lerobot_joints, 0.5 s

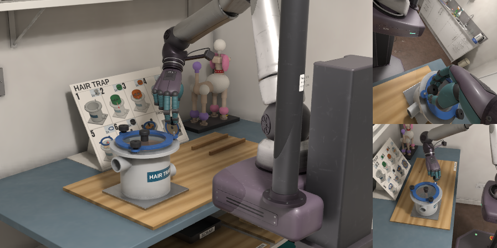R joints 25 31 23 90 16 86 -134, 455 9 230, 0 0 -100, -59 81 0, 22, tips 15 28 124, 24 64 125, 6 66 125, -10 42 56, -22 41 51. Torso joints 729. Base. Camera -712 1014 685, 71 -64 -29, -67 -74 0
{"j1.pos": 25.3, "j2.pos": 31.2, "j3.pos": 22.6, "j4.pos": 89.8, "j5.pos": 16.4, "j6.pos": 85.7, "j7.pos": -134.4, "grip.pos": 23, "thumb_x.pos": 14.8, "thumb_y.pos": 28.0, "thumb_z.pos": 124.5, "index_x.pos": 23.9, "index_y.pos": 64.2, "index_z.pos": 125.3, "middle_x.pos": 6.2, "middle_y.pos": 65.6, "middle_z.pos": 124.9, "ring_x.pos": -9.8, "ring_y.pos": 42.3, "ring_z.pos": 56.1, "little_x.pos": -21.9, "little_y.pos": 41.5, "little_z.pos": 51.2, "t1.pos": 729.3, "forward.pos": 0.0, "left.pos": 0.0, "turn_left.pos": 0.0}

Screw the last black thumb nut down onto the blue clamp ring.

{"j1.pos": 25.4, "j2.pos": 32.2, "j3.pos": 22.4, "j4.pos": 90.1, "j5.pos": 16.0, "j6.pos": 84.6, "j7.pos": -134.9, "grip.pos": 7, "thumb_x.pos": 16.1, "thumb_y.pos": 39.3, "thumb_z.pos": 121.5, "index_x.pos": 22.8, "index_y.pos": 57.4, "index_z.pos": 123.3, "middle_x.pos": 6.1, "middle_y.pos": 60.8, "middle_z.pos": 123.1, "ring_x.pos": -9.9, "ring_y.pos": 41.7, "ring_z.pos": 56.3, "little_x.pos": -21.3, "little_y.pos": 40.7, "little_z.pos": 51.8, "t1.pos": 729.3, "forward.pos": 0.0, "left.pos": 0.0, "turn_left.pos": 0.0}
